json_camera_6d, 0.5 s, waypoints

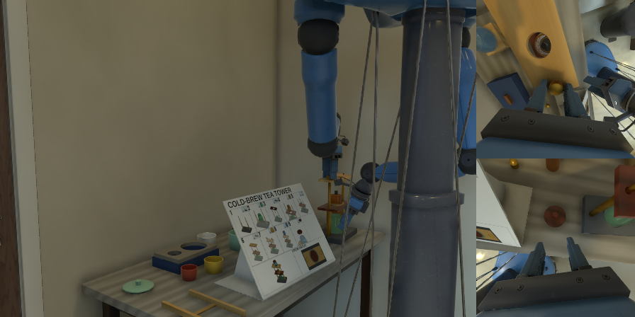R 390 241 1578, -34 86 39, 36 -26 89, 44. L 368 68 1713, 0 99 11, 42 10 -90, 35. Base. Camera 531, 0 -99 -11
{"right": {"position": [0.390, 0.241, 1.578], "rotation": [-0.866, -0.447, 0.224, 0.365, -0.258, 0.895], "gripper": 0.044}, "left": {"position": [0.368, 0.068, 1.713], "rotation": [0.907, -0.045, 0.418, 0.420, 0.098, -0.902], "gripper": 0.035}, "base": [0.000, 0.000, 0.000]}

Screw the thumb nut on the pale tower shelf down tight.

{"right": {"position": [0.390, 0.241, 1.578], "rotation": [-0.866, -0.447, 0.224, 0.365, -0.258, 0.895], "gripper": 0.044}, "left": {"position": [0.368, 0.068, 1.713], "rotation": [0.915, -0.043, 0.401, 0.404, 0.099, -0.910], "gripper": 0.014}, "base": [0.000, 0.000, 0.000]}
